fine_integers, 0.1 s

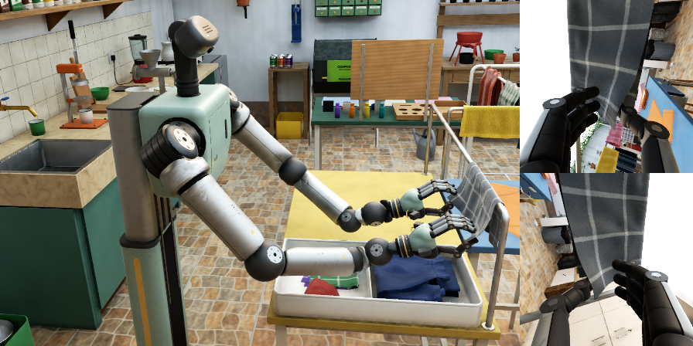R 811 -117 229, 95 -1 31, -31 1 95, 23, tips 0 -22 145, 23 17 147, 0 18 147, -23 19 147. L 805 109 230, 95 0 31, 31 1 -95, 18, tips 0 19 145, 23 -19 147, 0 -17 147, -23 -19 147. Base. Camera 507 -1314 869, -18 91 -37, 98 18 -4
81059,-11749,22900,9765,9749,13322,2294,0,-2241,14472,2303,1748,14689,0,1823,14662,-2303,1890,14652,80544,10943,22982,-9747,9790,-13346,1825,0,1911,14509,2303,-1929,14664,0,-1684,14695,-2303,-1939,14676,0,0,0

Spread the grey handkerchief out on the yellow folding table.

81058,-11747,22758,9761,9751,13320,1410,0,-1741,14472,2303,1148,14689,0,1323,14661,-2303,1390,14652,80585,10984,22855,-9746,9820,-13322,849,0,1411,14509,2303,-1429,14664,0,-1084,14695,-2303,-1439,14676,-3,-13,-2
